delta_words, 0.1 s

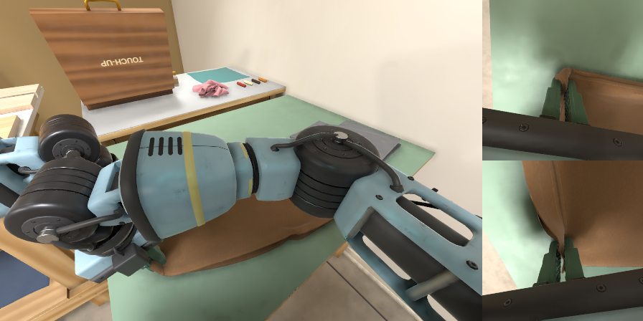R -161 367 154, 15 98 10, 80 -18 57, 8. L -239 366 270, 14 98 11, 80 -18 58, 8. Base. Head -9 39. Camera 386, 0 63 78, 100 0 0

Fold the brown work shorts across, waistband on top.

R right 1 down 5 tipaway 0 close 1 L right 1 down 5 away 2 tipaway 0 close 1 B500500500 E500500
